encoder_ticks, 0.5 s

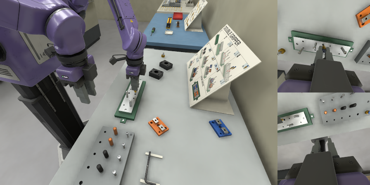R joints 158 35 33 131 -30 -70 75, 369 -167 183, 0 0 -100, 0 -100 0, 27. L joints 138 -8 29 99 -7 -48 57, 465 31 82, 0 -1 -100, 4 -100 1, 12. Torso joints 771. Base. Camera 606 -409 471, -20 71 -68, 96 27 0
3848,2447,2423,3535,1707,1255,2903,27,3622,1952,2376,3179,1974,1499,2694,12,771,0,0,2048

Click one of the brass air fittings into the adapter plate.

3848,2448,2423,3536,1705,1256,2903,27,3615,1945,2371,3180,1969,1514,2693,0,771,0,0,2048
